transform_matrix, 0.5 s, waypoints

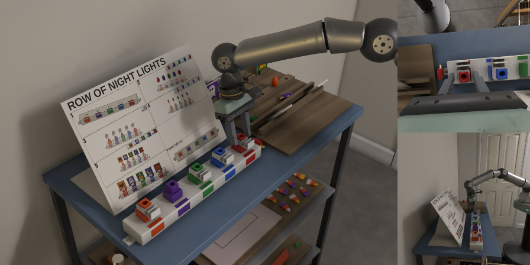R 689 39 938, -24 11 -97, 44 90 0, 45. Base. Camera 493 1015 1703, 24 -76 -61, -95 -30 0
matrix: -0.868 0.438 -0.236 0.689 0.423 0.899 0.113 0.039 0.261 -0.002 -0.965 0.938; gripper: 0.045
base: 0.000 0.000 0.000

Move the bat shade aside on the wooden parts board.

matrix: -0.856 0.461 -0.233 0.692 0.450 0.887 0.102 0.036 0.254 -0.017 -0.967 0.955
